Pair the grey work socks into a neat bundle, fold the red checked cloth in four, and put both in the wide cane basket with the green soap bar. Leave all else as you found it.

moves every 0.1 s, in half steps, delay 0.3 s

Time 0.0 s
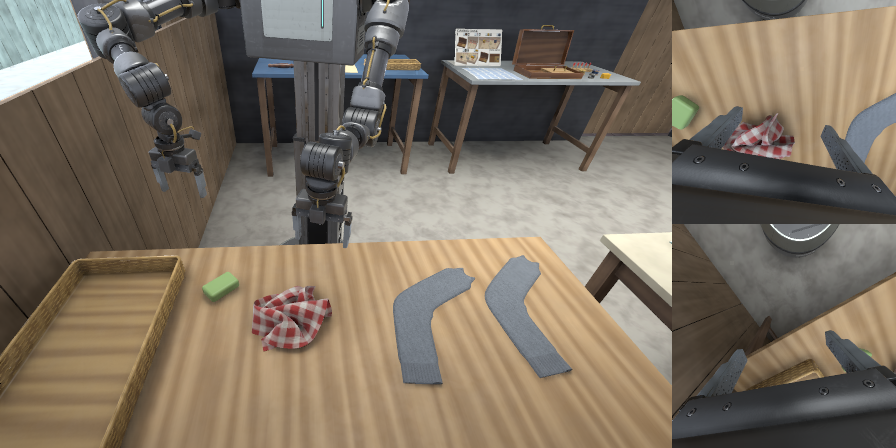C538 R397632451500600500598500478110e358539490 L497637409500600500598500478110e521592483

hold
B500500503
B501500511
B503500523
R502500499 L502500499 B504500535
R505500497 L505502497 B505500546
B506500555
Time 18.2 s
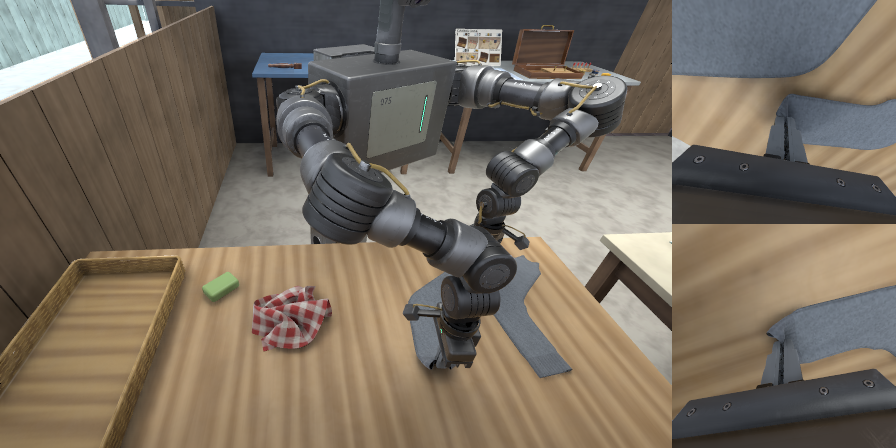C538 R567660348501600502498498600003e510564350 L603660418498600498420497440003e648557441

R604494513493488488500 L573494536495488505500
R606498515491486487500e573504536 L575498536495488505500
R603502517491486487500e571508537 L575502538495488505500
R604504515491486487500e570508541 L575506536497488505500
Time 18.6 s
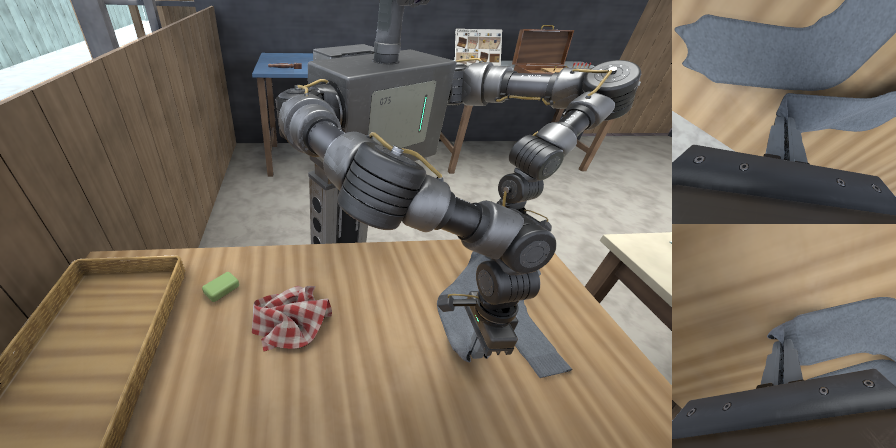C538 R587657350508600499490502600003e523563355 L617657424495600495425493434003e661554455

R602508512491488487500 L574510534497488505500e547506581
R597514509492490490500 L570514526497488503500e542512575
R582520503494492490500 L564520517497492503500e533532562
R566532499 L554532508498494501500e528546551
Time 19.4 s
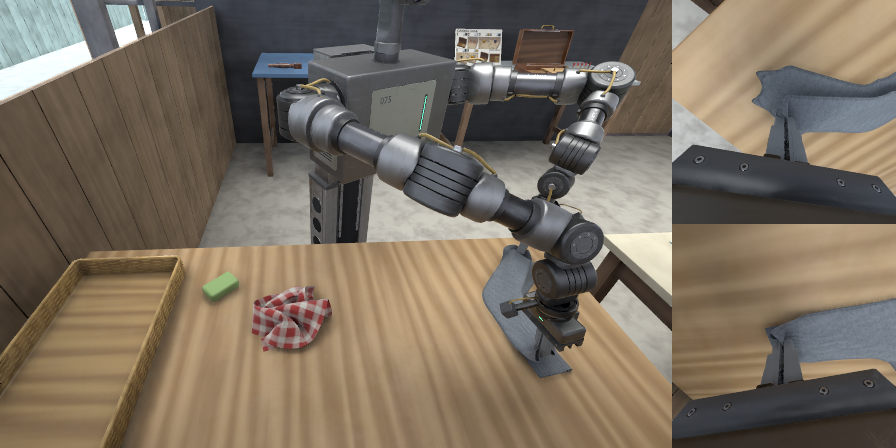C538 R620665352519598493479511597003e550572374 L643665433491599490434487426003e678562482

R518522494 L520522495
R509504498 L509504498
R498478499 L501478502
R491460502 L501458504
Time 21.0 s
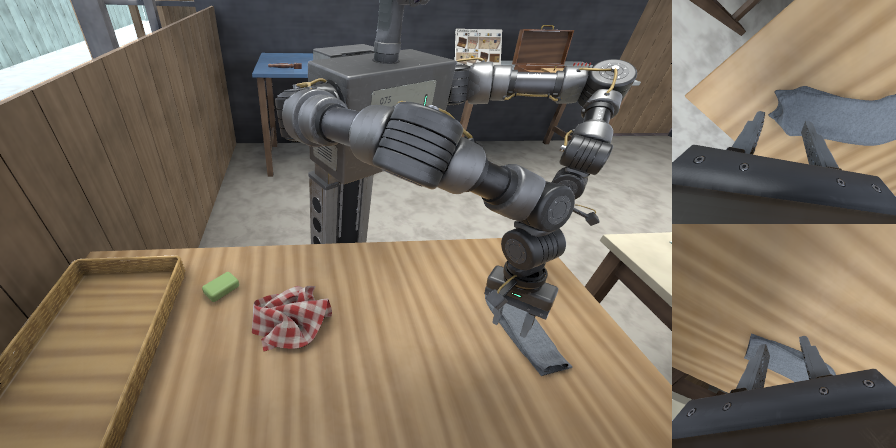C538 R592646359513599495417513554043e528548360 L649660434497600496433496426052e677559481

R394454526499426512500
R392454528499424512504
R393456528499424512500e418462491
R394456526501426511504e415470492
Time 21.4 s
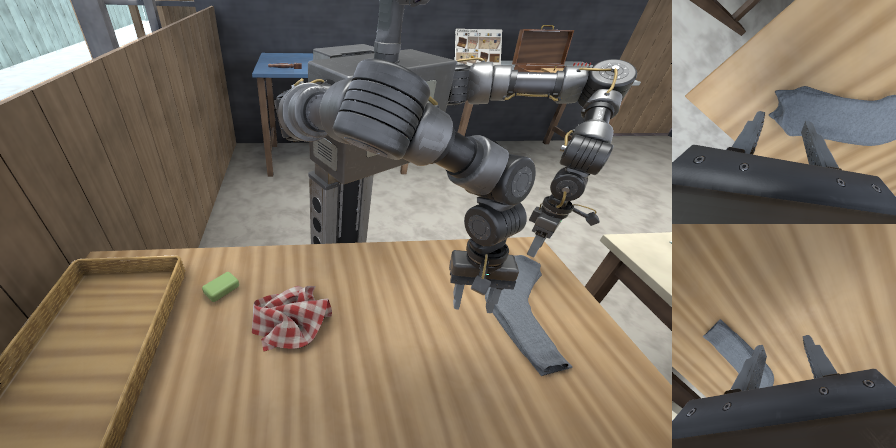C538 R571637364508600497401508507052e514535358 L649660433497600496433495426052e677559481

R399458523502430509500
R412462520502438509500
R445478514502460507500
R478492507
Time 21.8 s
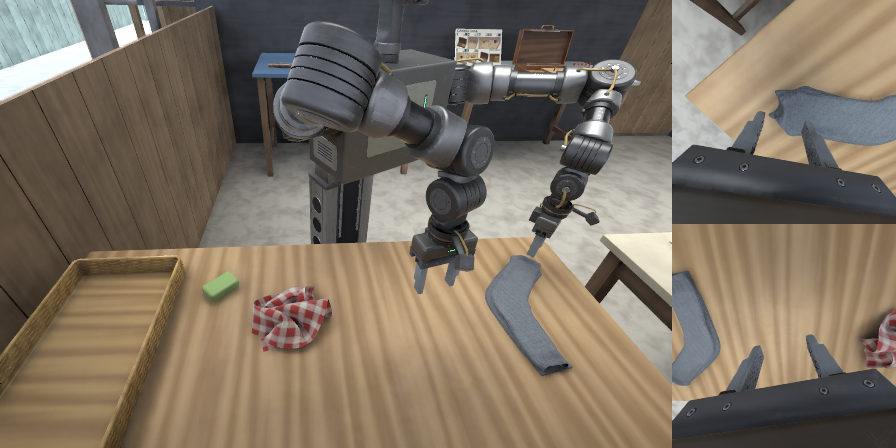C538 R551628369503600499409502458060e497527357 L649660433497600496433495426052e677559481

hold
hold
R500500500
L500510500
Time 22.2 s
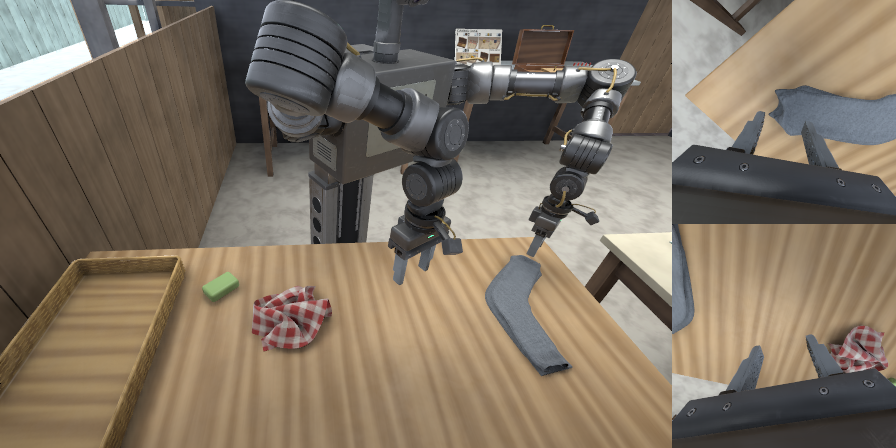C538 R544625371500600500418500442060e492525357 L649660434497600496433495426052e677559481

L505526497500502500500e498512491
L509542496500504500500
L509548496
L507546498e504544501
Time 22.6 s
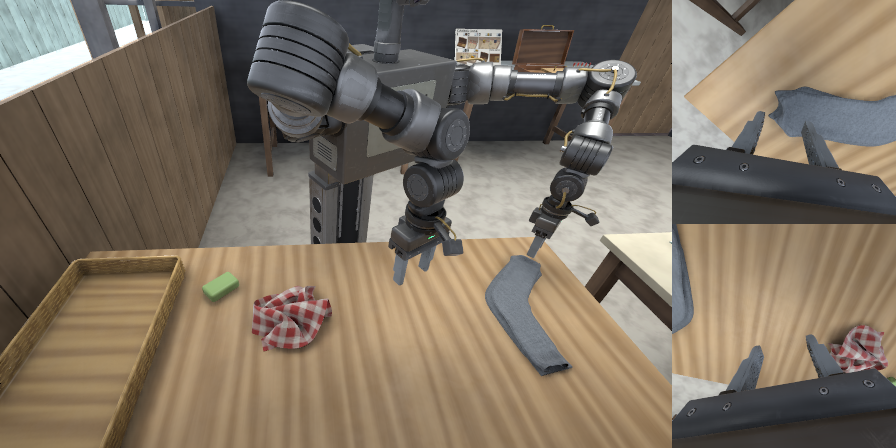C538 R544625371500600500418500443060e492525357 L649663433497600497433495426052e677560480

L502538499e503546503
L500526500
hold
L496508499500500500482
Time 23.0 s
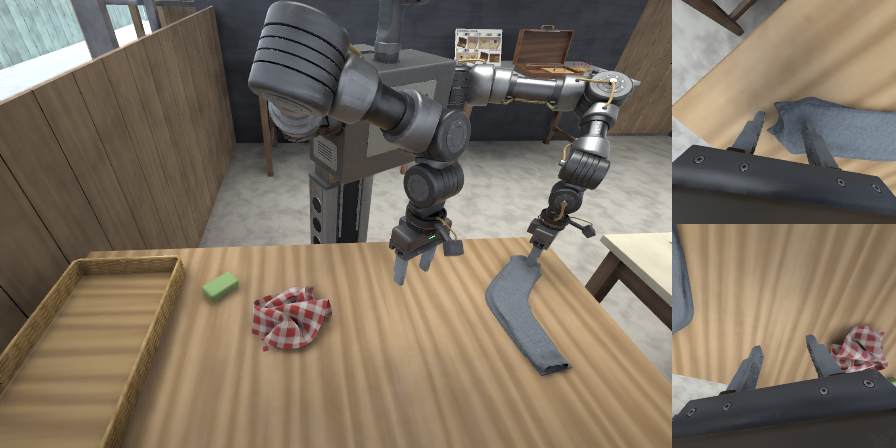C538 R544625371500600500418500443060e492525357 L650672433497600497432495427052e677568479

L492508492
L487508486502500501465
L483508485
L487508488502500499466
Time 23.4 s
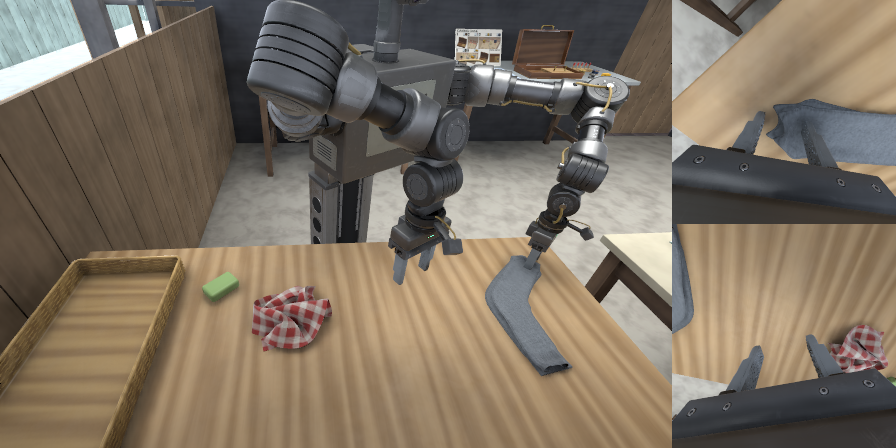C538 R544625371500600500418500443060e492525357 L650672432497600496432495427048e677569479

L488510489
L492510492
L493510494
hold
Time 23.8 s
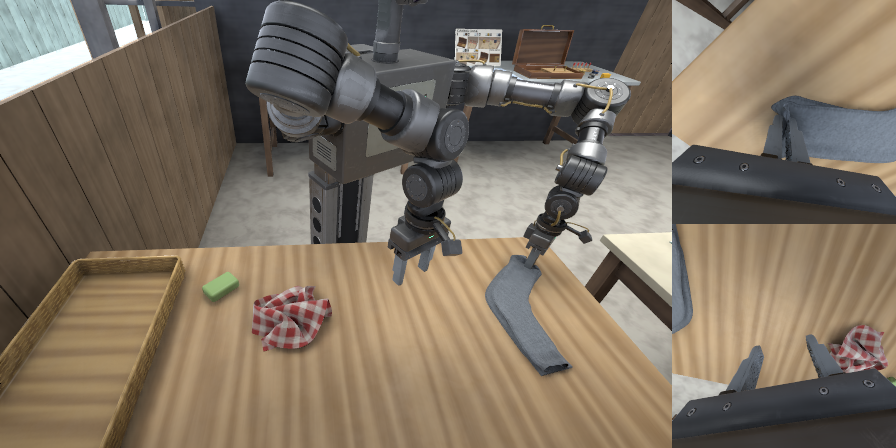C538 R544625371500600500418500443060e492525357 L647672429497600496432495427003e676569475

hold
hold
hold
hold
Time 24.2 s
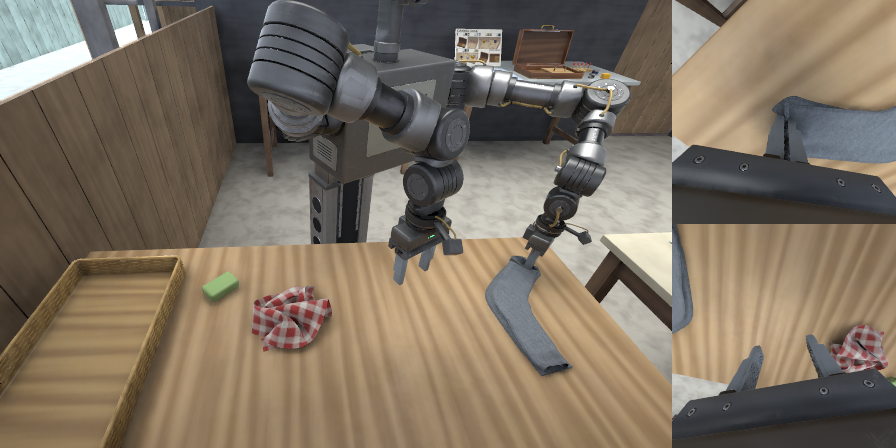C538 R544625371500600500418500443060e492525357 L646672428497600496432495427003e675569474

hold
hold
hold
hold
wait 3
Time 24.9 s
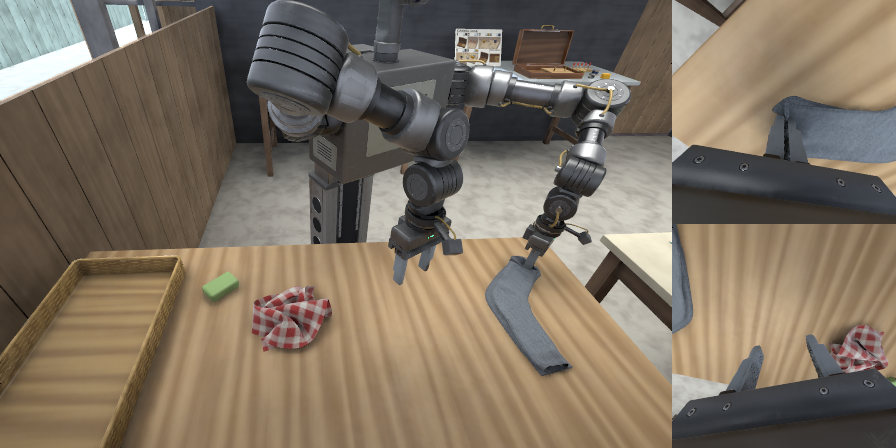C538 R544625371500600500418500443060e492525357 L646672428497600496432495427003e675569474

L496488491504498499500
L492462481507494498500
L490438466507488496500
L486424457507484496500
L481418445505480495500
L479420437505476497500
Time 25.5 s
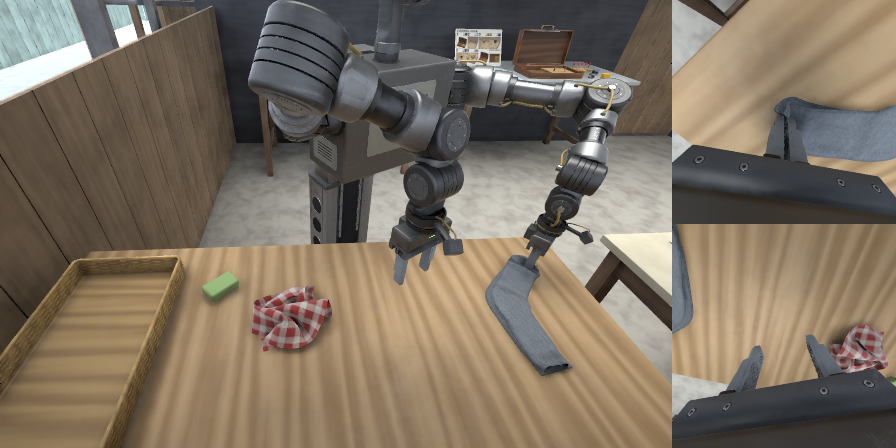C538 R544625371500600500418500443060e492525357 L645668426498600499434498425003e673565470

L478426426504472499500e454452445
L476432417504470501500e446458438
L474446410504468499500e437470432
L471462406504466499500e423474424
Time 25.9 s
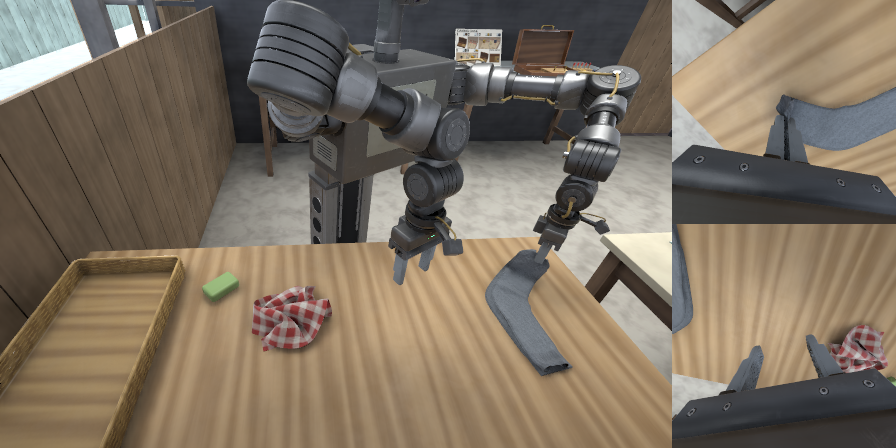C538 R544625371500600500418500443060e492525357 L641650412500600502447502415003e666555460

L469480399504462499500e410488417
L469496397502462499500e407506420
L469518399498462499500
L472534402494464500500
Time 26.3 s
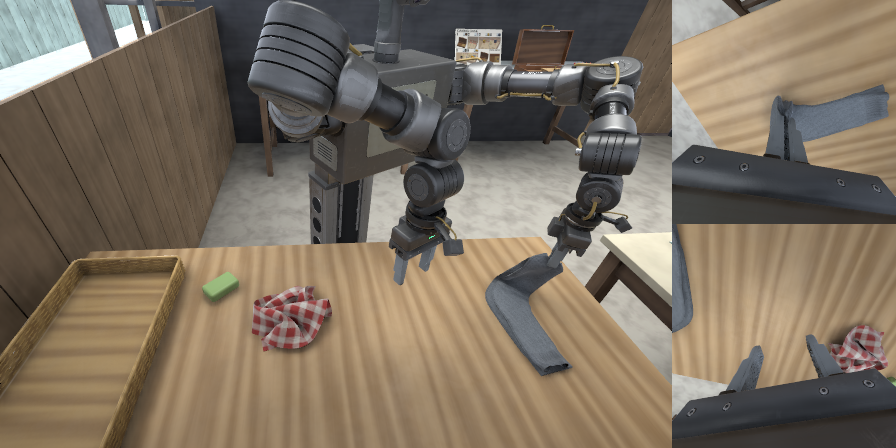C538 R544625371500600500418500443060e492525357 L636642397499600505465505406003e651550446

L474550409491466502500
L475560413489466501500
L476566419489468503500
L480566427489472503500
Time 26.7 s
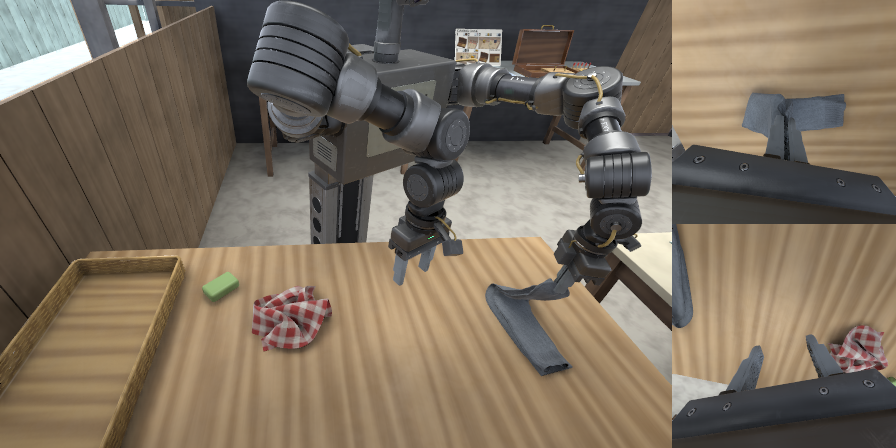C538 R544625371500600500418500443060e492525357 L630646377497600504490504401003e633559432

L487562441487480503500
L489560454487484503500e457562491
L494556467487488503500e489544501
L496550476489490503525
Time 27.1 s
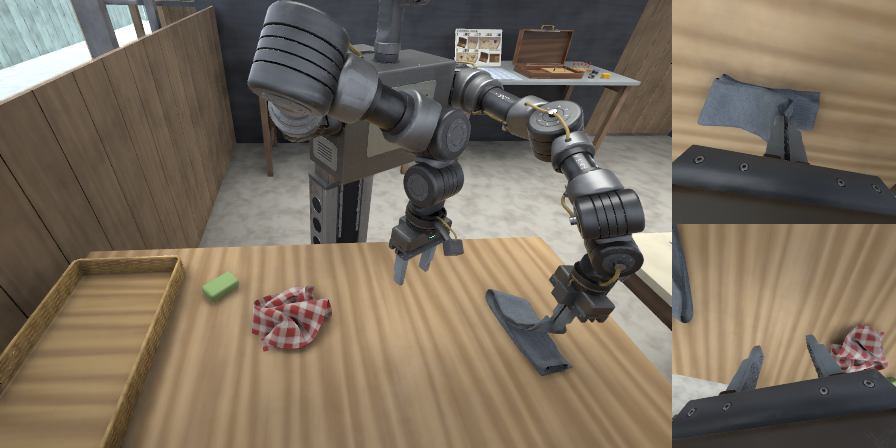C538 R544625371500600500418500443060e492525357 L625658361494600497511497401003e614575424

L500532485491494504500
L502508494
L504476501
L503452511501500498511
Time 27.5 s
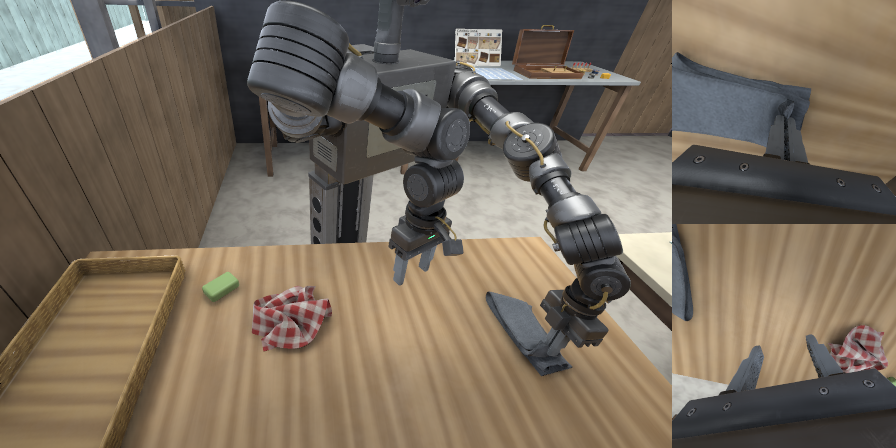C538 R544625371500600500418500443060e492525357 L624668355492599488519489402006e612583424

L503436528
L498436547502500499509
L491452574503500497500
L481476596503500495508
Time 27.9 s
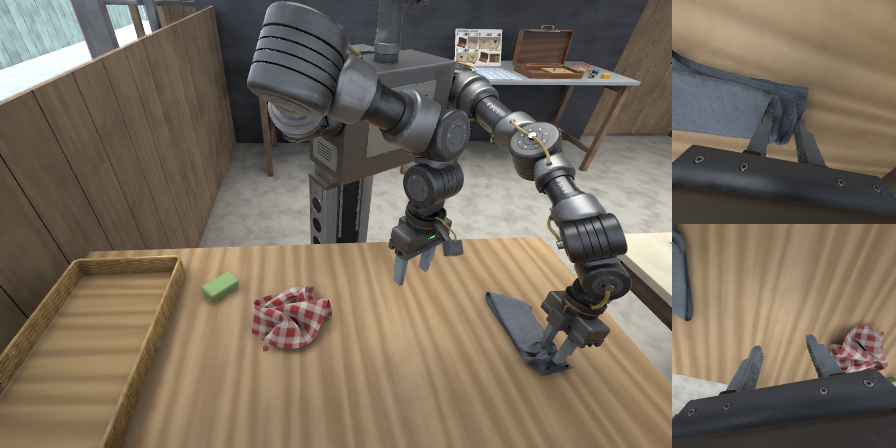C538 R544625371500600500418500443060e492525357 L624663356493599487519489402031e620575426

L476490609504500493500
L475496613506500493508
L475500611506500493500e555480541
L477506606506500493500e543476534
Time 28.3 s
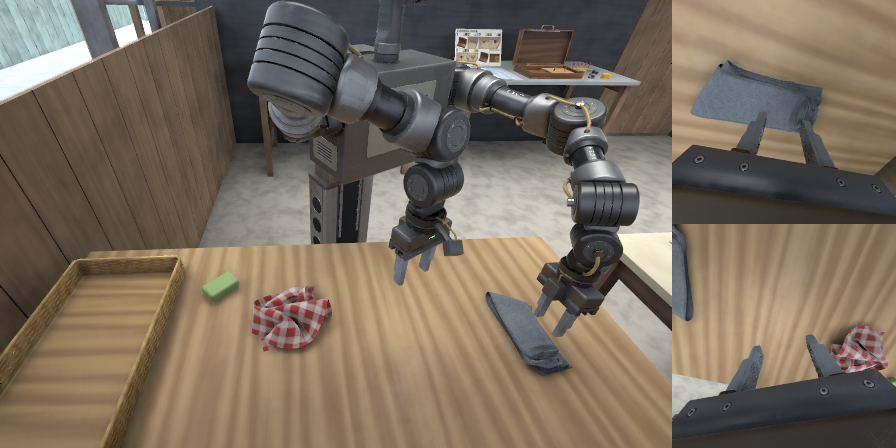C538 R544625371500600500418500443060e492525357 L622654370496599488519489402048e642567436

L483522580e525490521
L490536547
L497532520
L498514506
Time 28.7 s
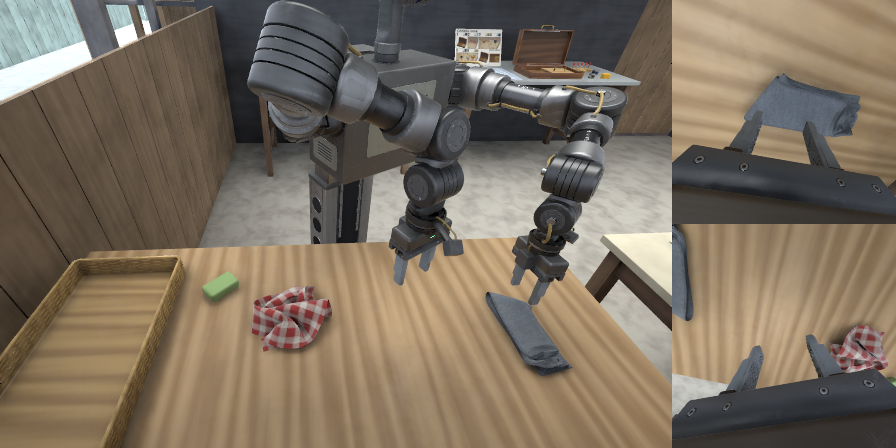C538 R544625371500600500418500443060e492525357 L617654391501600490518490402056e651564443

hold
hold
hold
L502520494
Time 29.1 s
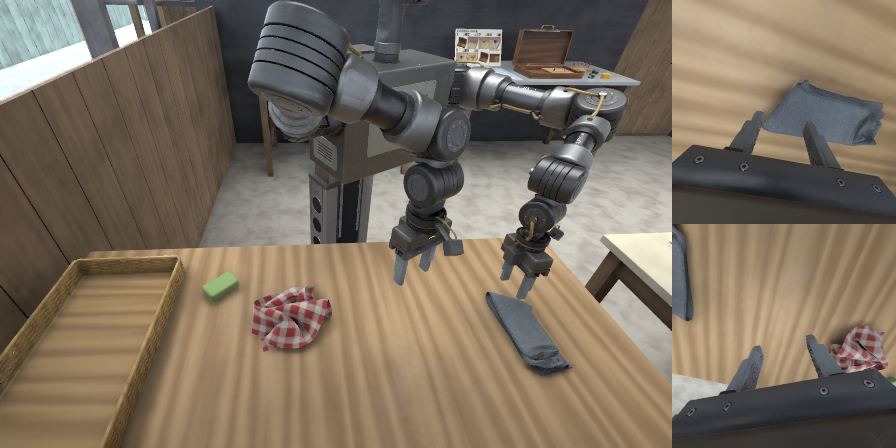C538 R544625371500600500418500443060e492525357 L616659395501600491518491402056e651566443

L503542488
L504554486
L503552490
L500544494
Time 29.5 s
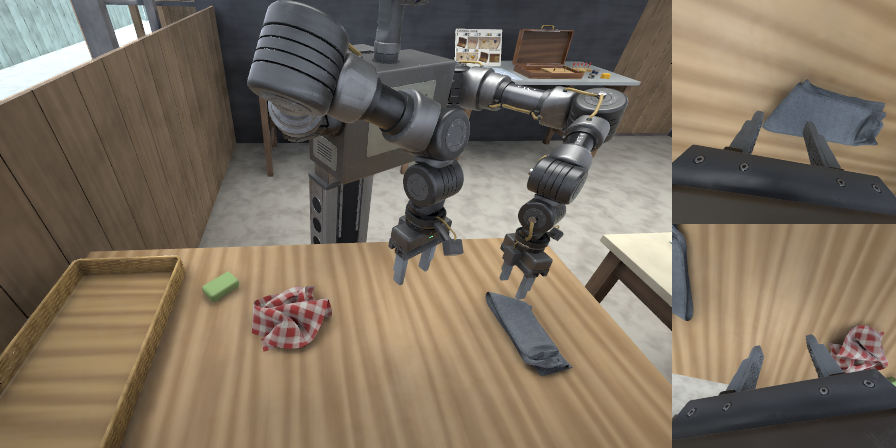C538 R544625371500600500418500443060e492525357 L616661394501600492518492402056e650569443

L498536499
L500520500
L500510500500500500487
L502508494
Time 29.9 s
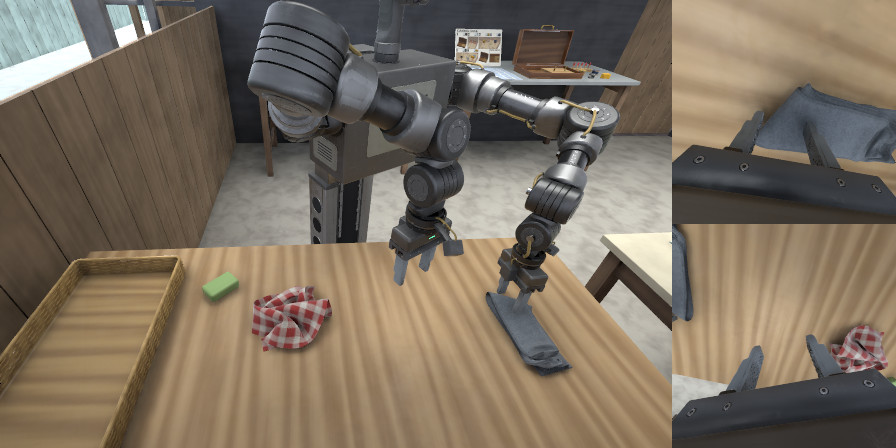C538 R544625371500600500418500443060e492525357 L617671392501600492518492402056e649575441

L504508486502500501473
L505508483
L504510485502500501490
L503510488504500499490
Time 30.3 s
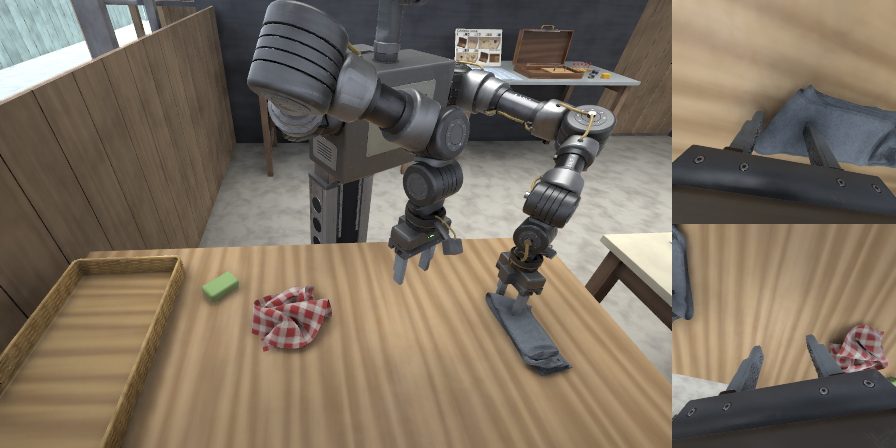C538 R544625371500600500418500443060e492525357 L617671391501600491519491402048e648576441

L504510485502500501490
L505510481502500501490
L505510481502500501490
L503512488502500501490
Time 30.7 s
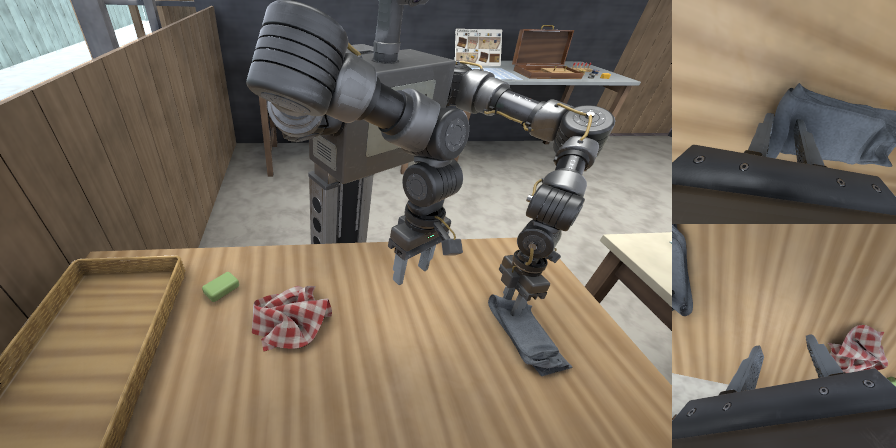C538 R544625372500600500418500443060e492525357 L617671388502600491519491402031e646576439

L502512494502500501490
L502512499502500501490
L501512502502500501494
L501512502502500501493
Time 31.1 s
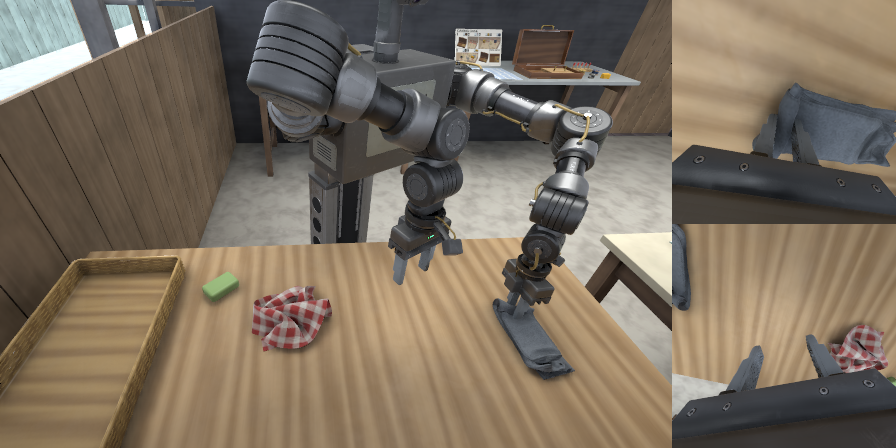C538 R544625372500600500418500443060e492525357 L618671385501600491519491402017e645576438

hold
hold
hold
hold
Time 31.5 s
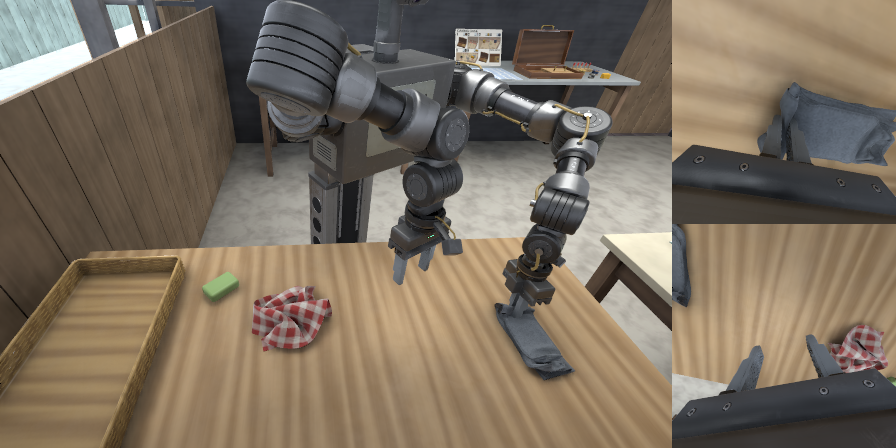C538 R544625371500600500418500443060e492525357 L618671385501600491518491402008e645576438

L500490500508500500500
L502468494512500501500
L502448484514500502500
L503434474514500504500e461454475
L503428464512500503500e448448470
L506434454508498500500e436452467
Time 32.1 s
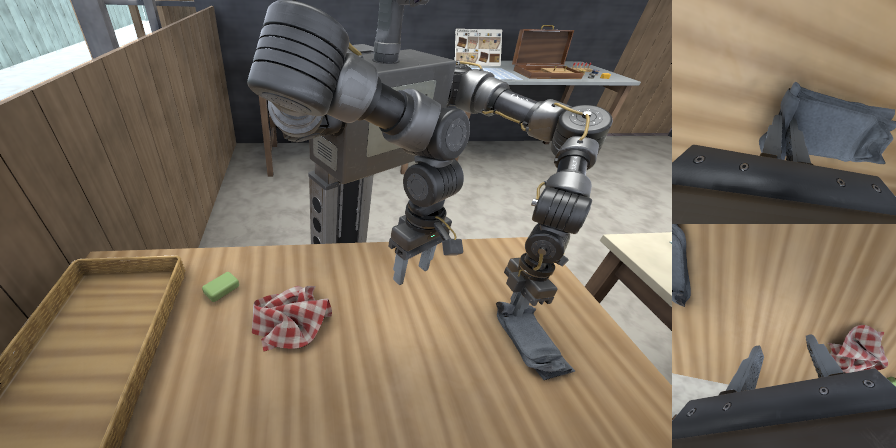C538 R544625371500600500418500443060e492525357 L618667384501600496518496402007e641572436

L509452440e416468459
L510472430502500499500e400494457
L510498428498500501500
L507524434493500502500
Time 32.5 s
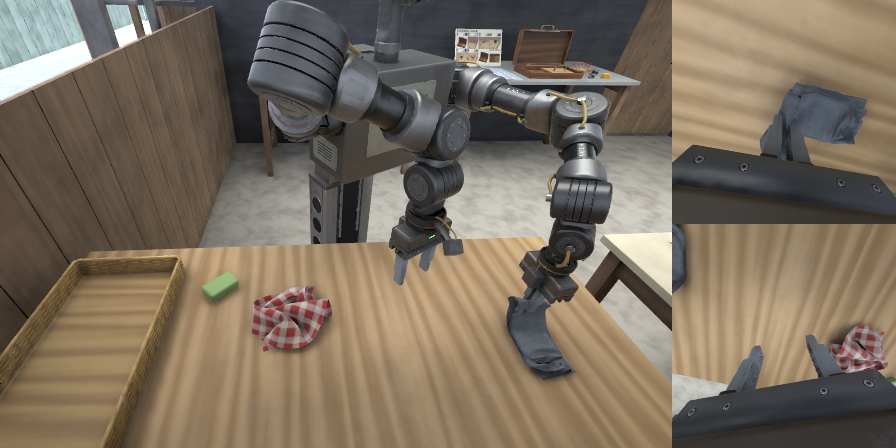C538 R544625371500600500418500443060e492525357 L619654377499600503519503402007e629563429

L508534444486500505500
L507542456484500506500
L511544466484500506500
L506540470486500507533
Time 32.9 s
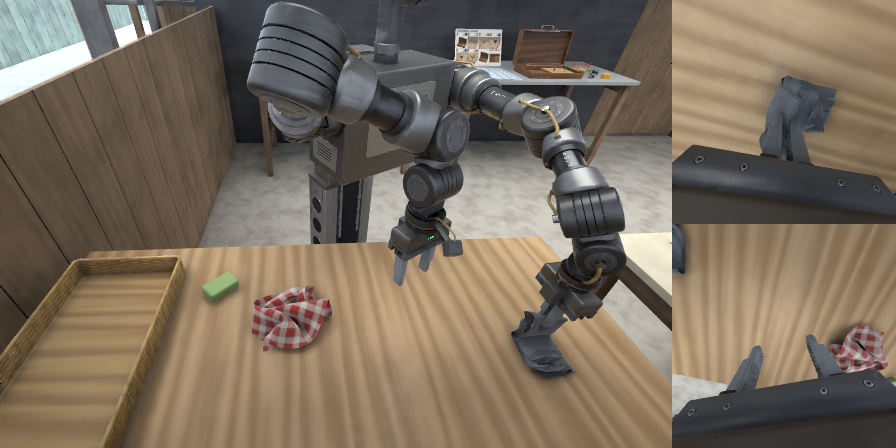C538 R544625371500600500418500443060e492525358 L621655363498600502519502402007e612571423

L503526480491500504500
L501506490
L502474501498500499500
L503448505
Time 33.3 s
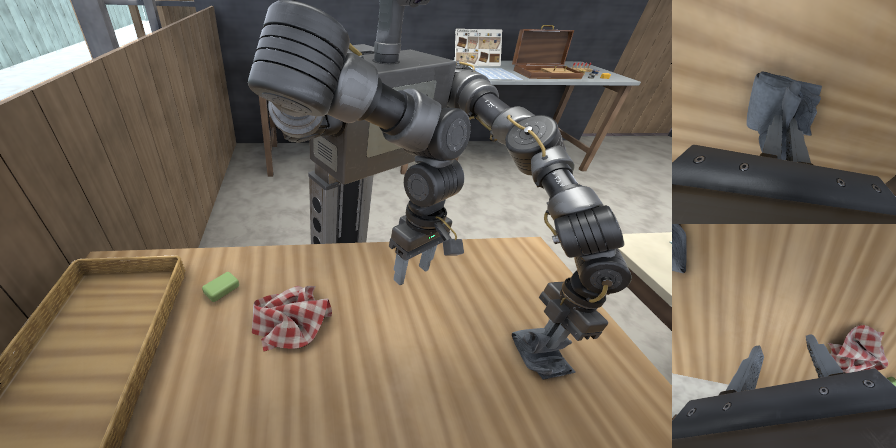C538 R544625371500600500418500443060e492525357 L622663356493599492519493402007e612578423

L507426512498502499500
L507420522501508498500
L509422544501526496500
L507434568502544494500
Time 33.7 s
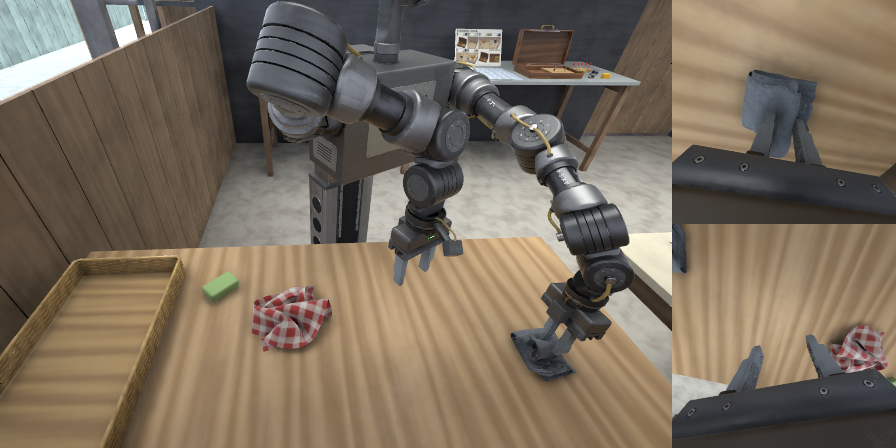C538 R544625371500600500418500443060e492525357 L622657356494599490519492402040e617571424

L510442589502560492500
L509450601504568493500
L509454608506572491503e569426561
L509456608506574493500e560428563
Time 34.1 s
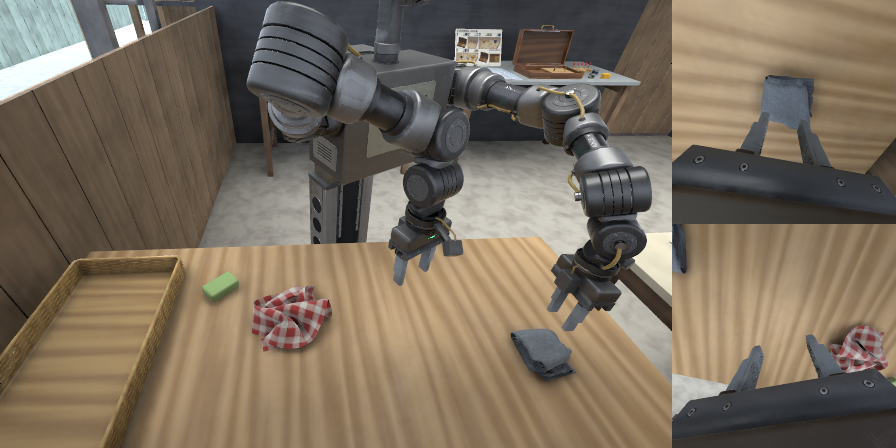C538 R544625371500600500418500443060e492525357 L624642366495600492498491400040e635555433

L509456608506574493500e550430563
L508458605507572496500
L508462595507564496500
L508468579507554496500
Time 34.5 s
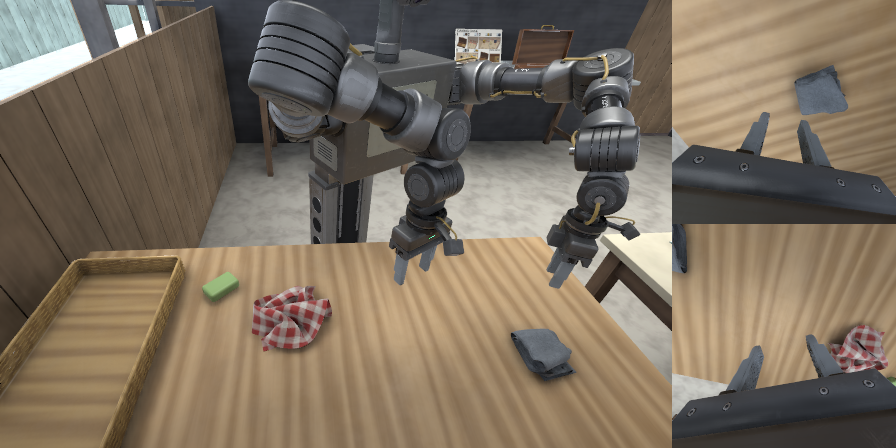C538 R544625371500600500418500443060e492525357 L626632389498600496445496416043e648541446

L503482550505534497500
L501494521
hold
L501502498502500501500
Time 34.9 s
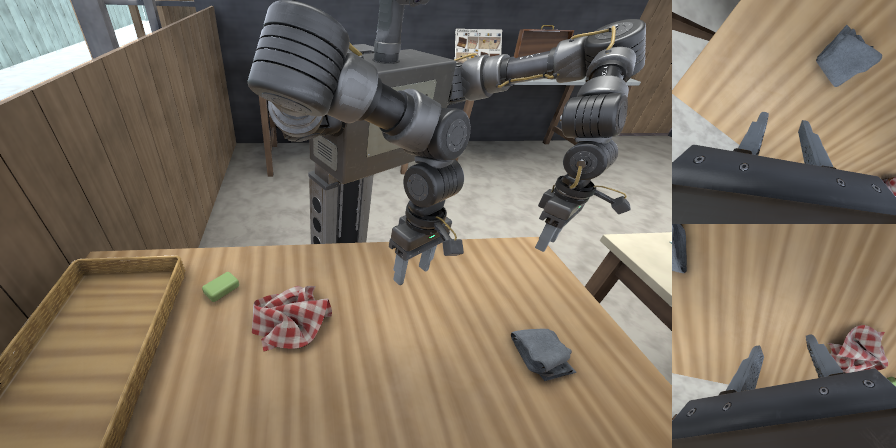C538 R544625371500600500418500443060e492525357 L627625403501600499420500440043e653532455

hold
hold
B500500497
B500500488
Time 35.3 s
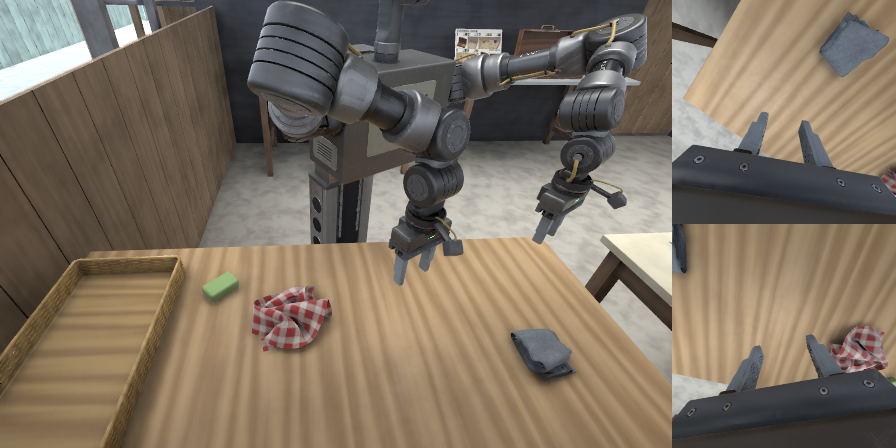C538 R544625371500600500418500443060e492525357 L627625404501600500418501442043e653532455

L500500500 B500500474
R496500499 B500500460
B500500447
R494500498 L494498498 B500500437
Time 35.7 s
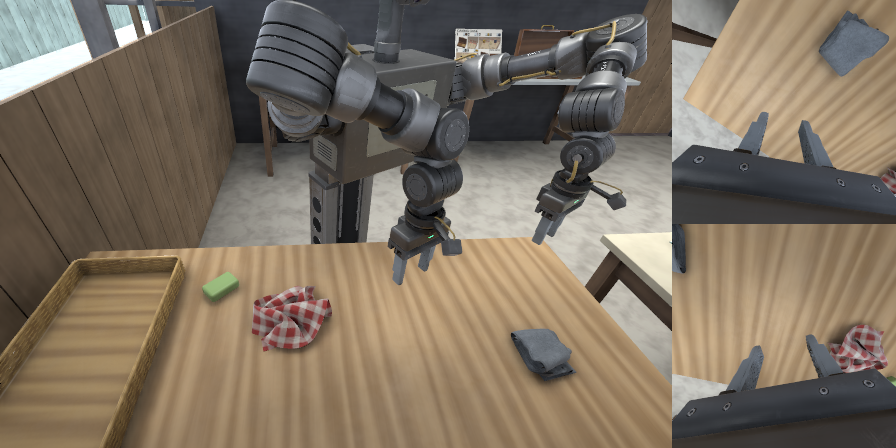C538 R542625371500600500417500444060e488525359 L626625403501600500417501444043e652532451

L494498498500502500500 B500500430
R498500501 B500500424
L500500500 B500500420
B500500419
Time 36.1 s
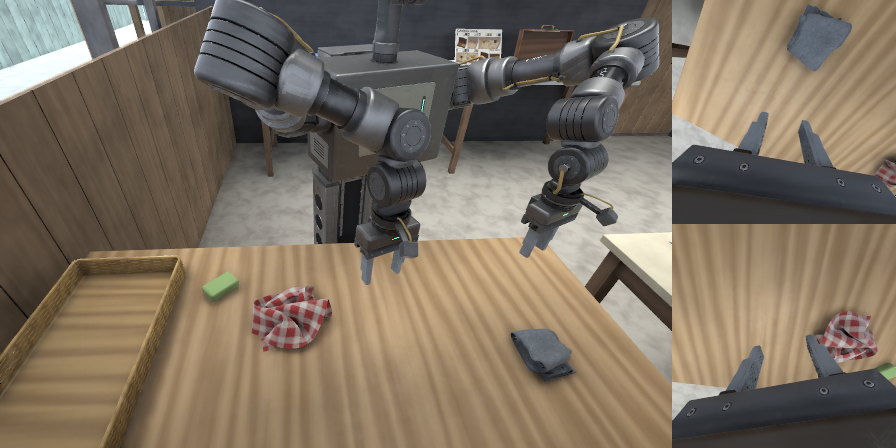C538 R522625370500600500409500458060e466525367 L610625388501600500409501457043e643532431

B500500422
B500500427
B500500435
B500500444
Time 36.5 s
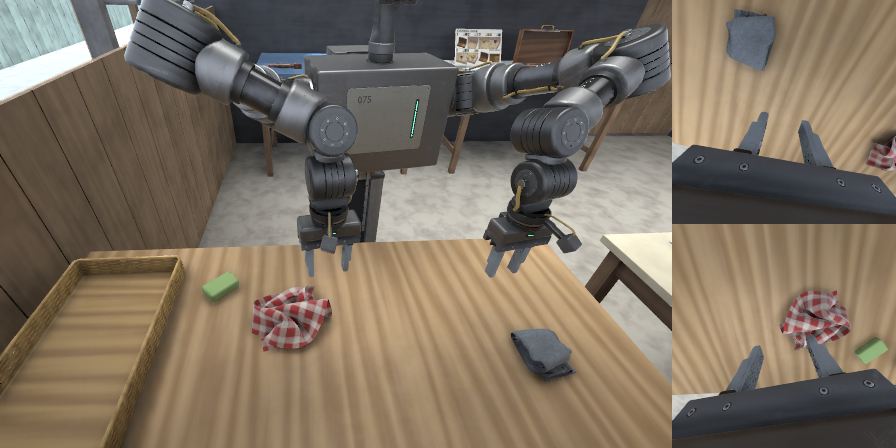C538 R495625374500600500402500479060e439525384 L584625372501600500402501480043e626532406

B500500455
L504500501 B500500467
R502500499 B500500481
R504500499
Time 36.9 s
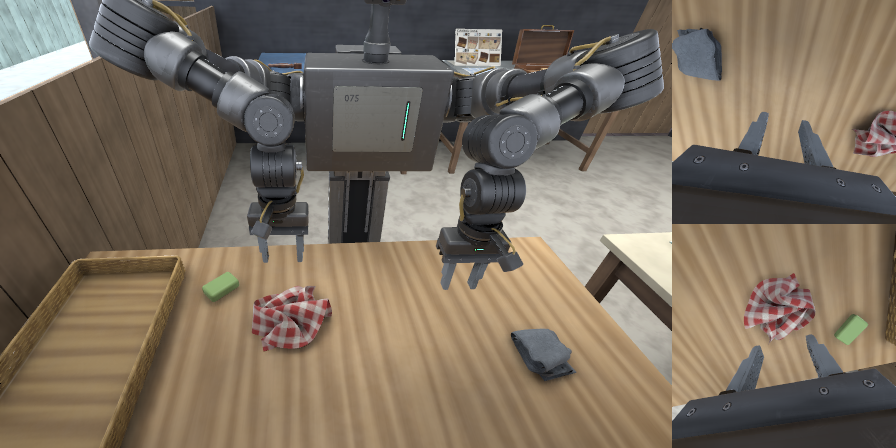C538 R472625382500600500400500499060e422525400 L560625363501600500400501499043e610532390

L504500499500498500500
R504498499
L502500501
hold
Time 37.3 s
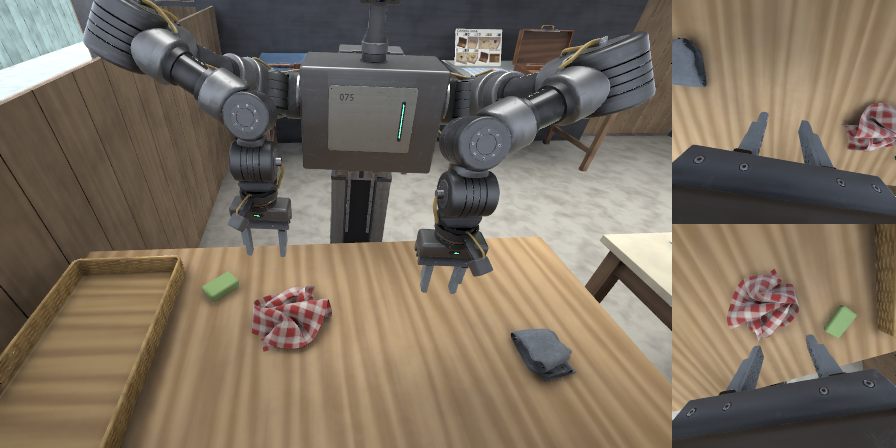C538 R469626384500600500400500502060e419525403 L555625362501600500400501502043e607532387

hold
hold
hold
R524516512490516506494
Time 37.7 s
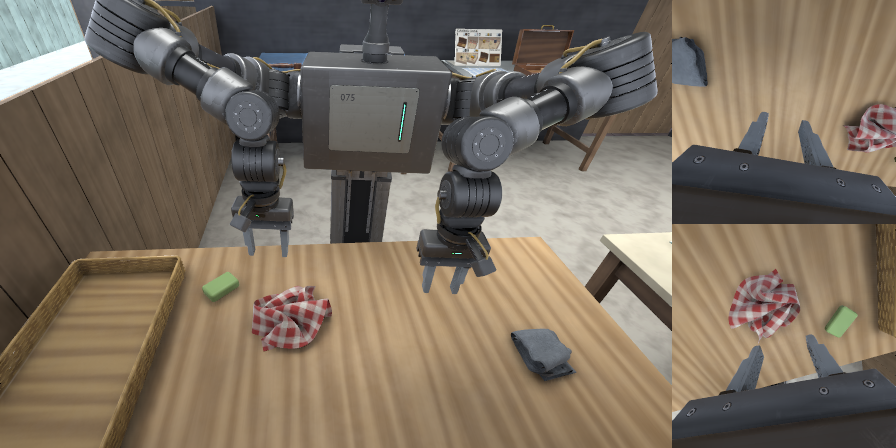C538 R469625384500600500400500502060e419525403 L556625362501600500400501501043e607532388

R547534525480534513486
R571548537473550518500
R583554540466556518483
R587558546461558515500e739520455
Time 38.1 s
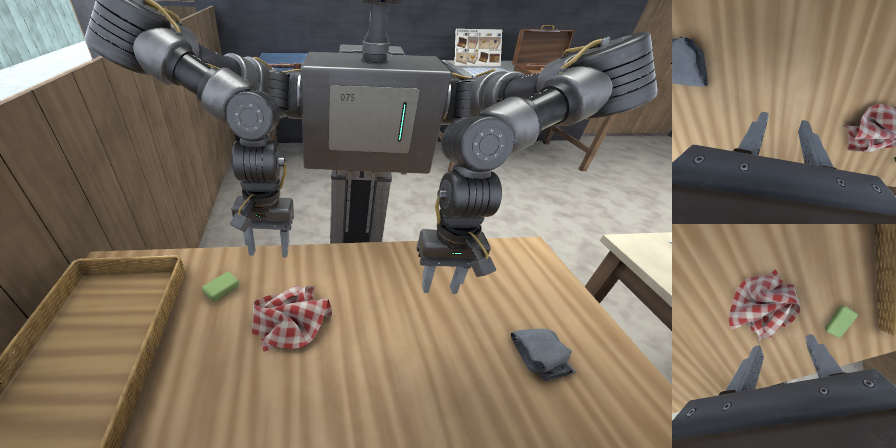C538 R472627385497600496400498509060e426525399 L556625362501600500400501501043e607532388

R582562544458556512496e756538478
R567568538463548509500e725562495
R551574528472536505500e676582507
R527570515485520502500e601576502
